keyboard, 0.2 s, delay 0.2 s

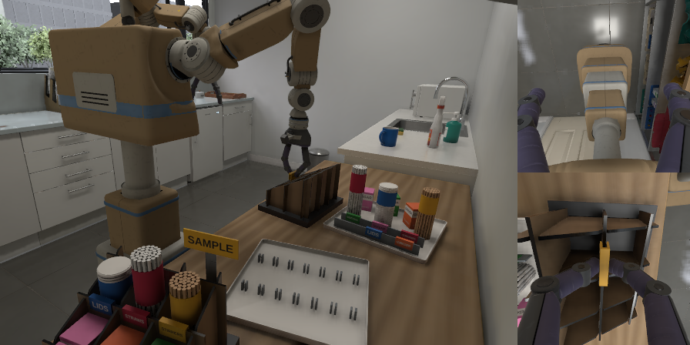R 123 326 964, -2 100 1, -78 -3 63, 3, tips 0 -10 145, 0 10 146. L -213 134 1305, 0 100 0, 85 0 -52, 126, tips 0 75 146, 0 -74 147. Base. Camera 1309, 1 32 95, 100 -3 0

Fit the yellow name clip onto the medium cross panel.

R> a1 f7 x3
